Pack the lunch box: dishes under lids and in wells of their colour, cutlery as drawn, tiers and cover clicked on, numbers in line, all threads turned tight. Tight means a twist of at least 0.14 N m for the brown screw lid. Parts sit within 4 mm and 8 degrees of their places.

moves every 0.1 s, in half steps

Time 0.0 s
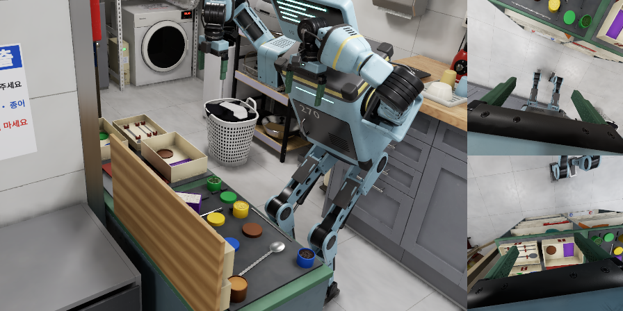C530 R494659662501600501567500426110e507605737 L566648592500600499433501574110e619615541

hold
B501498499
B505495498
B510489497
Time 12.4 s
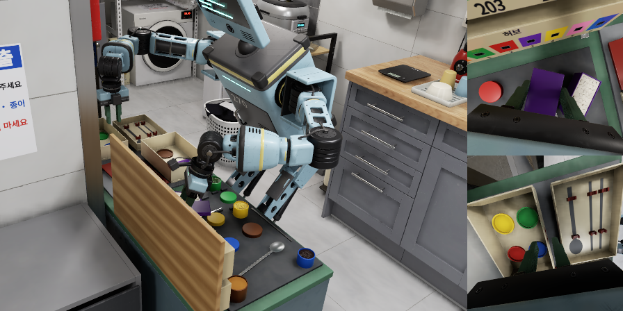C530 R405709652500600501581499559028e417651728 L478712529467594498494500600059e573658532

L500482520500534500500
L500492507500514500500
hold
L500502500
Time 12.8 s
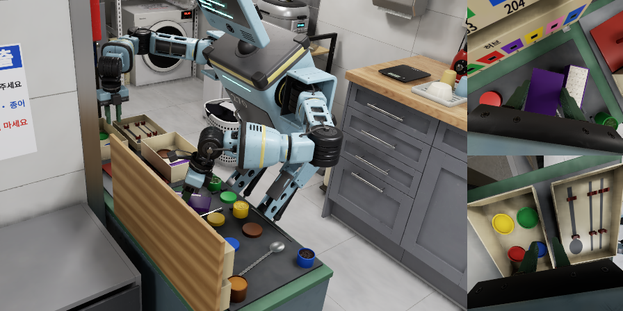C530 R405709652500600501581499559028e417651728 L478710532467594504510499599059e573657532

hold
hold
L494500516502500499500
L488500538506500501500
L481500563507500503500
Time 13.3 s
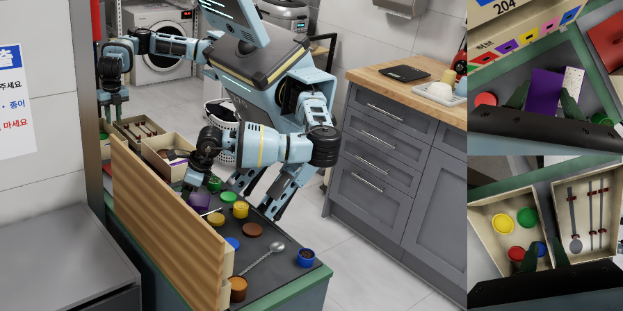C530 R405709652500600501581499559028e417651728 L476710535467594506510498599059e572657532

L476500576510500503500
L476508573510500503500
L480520558507500503500e478504501
L489526533
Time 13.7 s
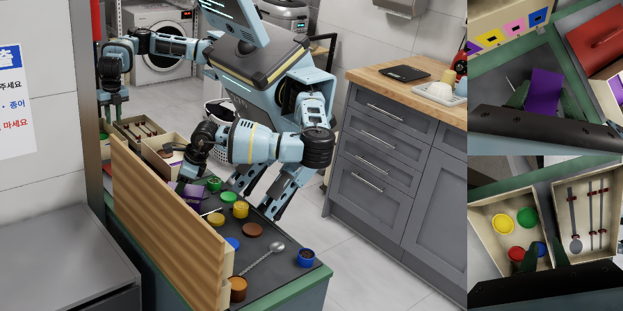C530 R405709652500600501581499559028e417651728 L472712550465593511510492599059e568658532

L496524512503500500500
L501524502
L500522500
L500514500
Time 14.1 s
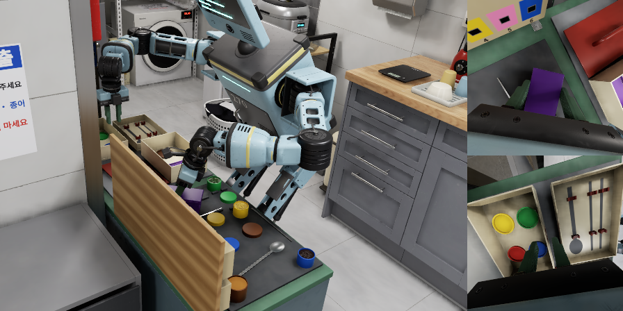C530 R405709651500600501581499559028e417651728 L472717552465593512510491599059e567660532

L498508501
L495502503
L495502506
L496502505494500499500
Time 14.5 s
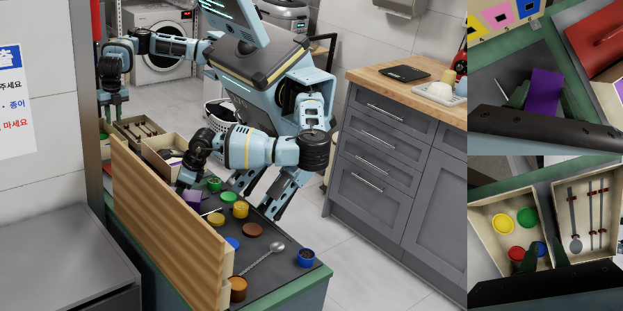C530 R405709652500600501581499559028e417652728 L471718552465593512510491599059e566660532

L497504502490500497500
L498506501489500495500
L500508500489500495500
L500512500
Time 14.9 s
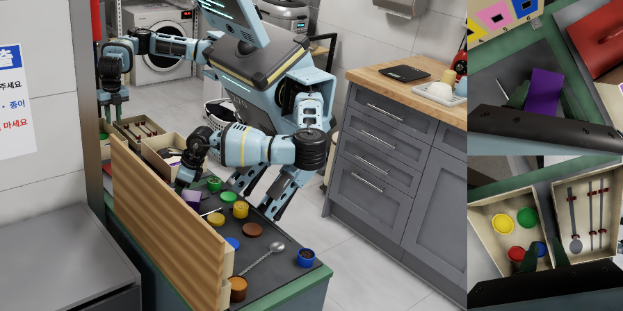C530 R405709652500600501581499559028e417652728 L471720553467594505510498600059e564660533

L500516500497500500500
L500522500
L503528500
R499502498 L503530500
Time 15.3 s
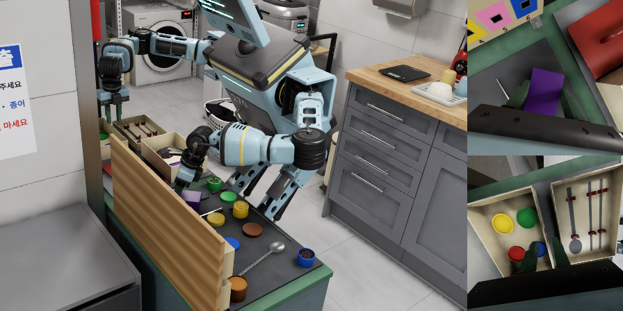C530 R405708652500600501581499559028e417651728 L471720553467594503510500600059e563660533

hold
hold
L500528500
L501524502500498497500
L499500508500494497500
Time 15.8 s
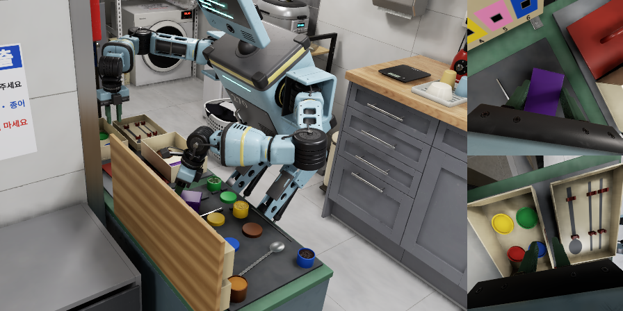C530 R405709652500600501581499559028e417652728 L471720553467594503510500600059e564660533

L498470521502488499500e493480500
L493440549500476500500e480466502
L491422573498464501500e459460507
L488426594500452500500e438460512
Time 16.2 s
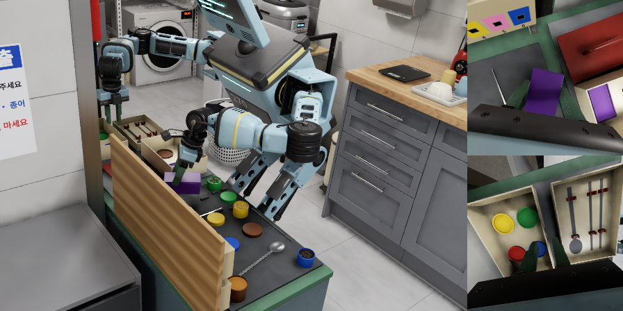C530 R405708652500600501581499559028e417651728 L469708564467594495488501599059e559655533

L487436603500446500500e419456521
L487450610500442500500
L488466614500444500500
L488484617502456499500
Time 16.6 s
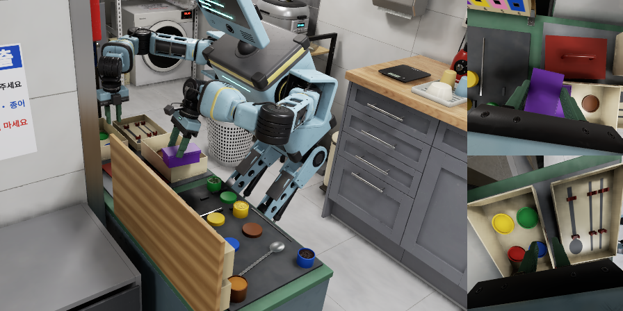C530 R405709652500600501581499559028e417652728 L467699588471594482450501587059e539646540

L486498611502470499500e400484556
L490502586500484500500e428488547
L493502556e456494531
L497502527e480500514
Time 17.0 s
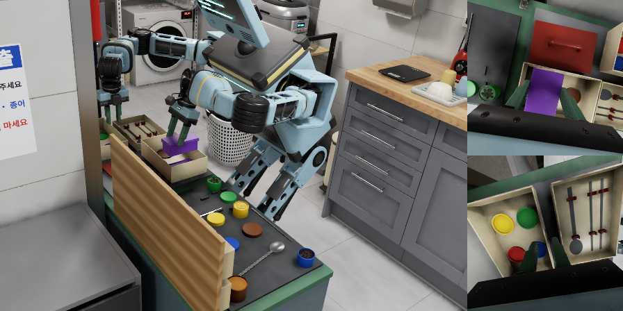C530 R405709652501600501581499559028e417652728 L465699604473594479441501581059e522644550

Le495500503
hold
hold
hold
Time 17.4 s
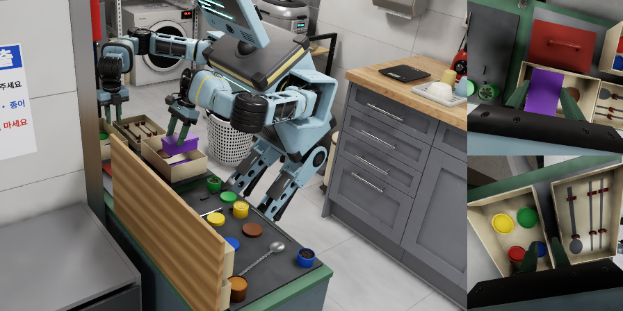C530 R405709652500600501581499559028e417652728 L465699604473594479442501581059e522644551

L503512500
L502530499
L502554499
L499570498e494538499
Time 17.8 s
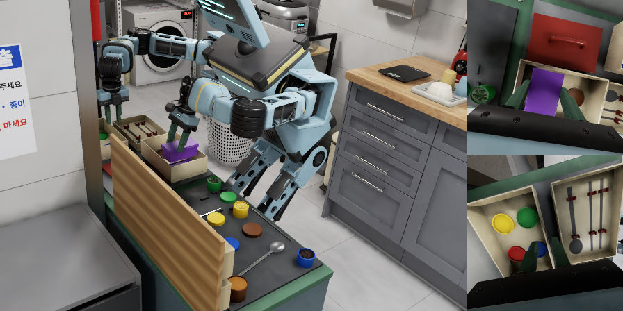C530 R405709652500600501581499559028e417652728 L465707604473594479442501581059e521648550

L500566500e498534497
L500552500e497526500
L501532502
L501516502502500499500
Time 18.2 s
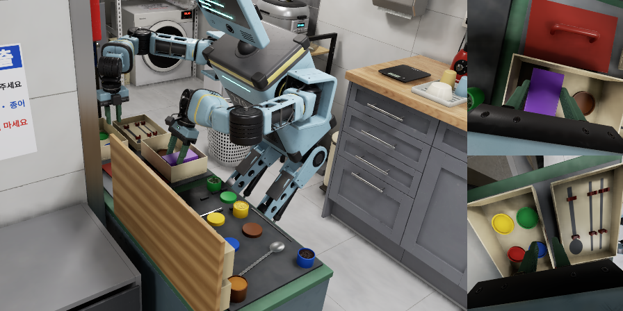C530 R405709652500600501581499559028e417652728 L465717604473594479442501581059e520654551

L500504500
hold
hold
L500500500500500500500
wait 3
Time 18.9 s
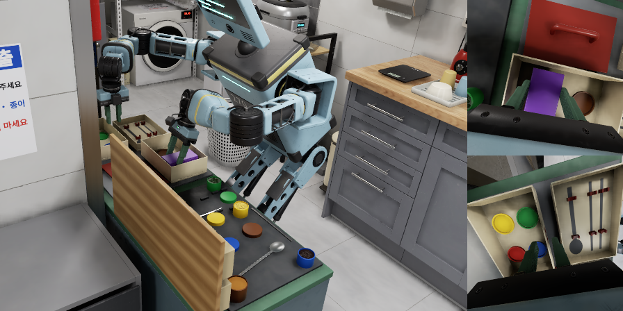C530 R405709652500600501581499559028e417652728 L465717604472594480442500581059e521654550

L500500500500500500514
hold
hold
hold
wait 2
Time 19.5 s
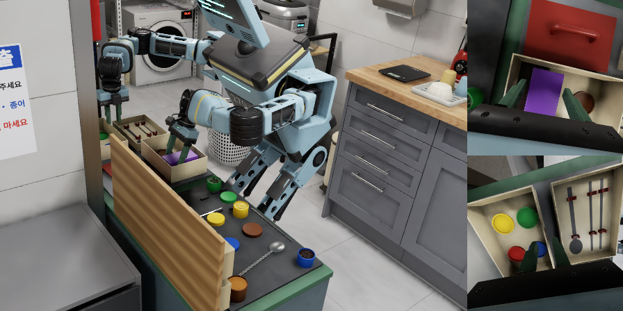C530 R405709652500600501581499559028e417652728 L465717604472594480442500581073e521654550

L502484499
L507468493
L521452478502498499500
L537450459502496496500
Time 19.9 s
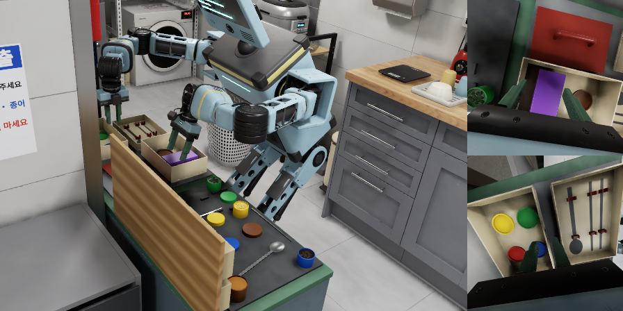C530 R405709652501600501581499559028e417652728 L467711602473594480441500581073e524651548

L554462435502494496500e575476457
L570484416502492496500e601486448
L579498407502490496500
L580506406502490496500
